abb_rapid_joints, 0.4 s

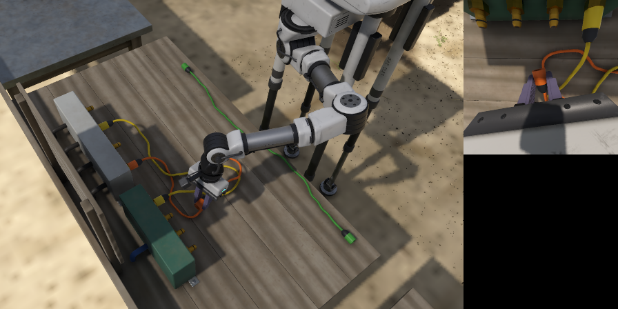R joints -74 101 97 104 90 70 -44, 753 206 74, 24 5 -97, 23 -97 1, 22. Torso joints 617. Base. Camera 1081 673 1133, -39 -43 -82, -79 60 6
MoveAbsJ [-74.4,101.2,97.0,103.8,90.1,69.8,-43.6], vmax, fine, tool0;
g_MoveTo 22.0;
Set_torso [616.8];
Set_base [0.0,0.0,0.0];

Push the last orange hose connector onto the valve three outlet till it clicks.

MoveAbsJ [-67.1,98.7,96.7,94.2,88.0,69.7,-28.0], vmax, fine, tool0;
g_MoveTo 0.0;
Set_base [0.2,0.0,0.0];
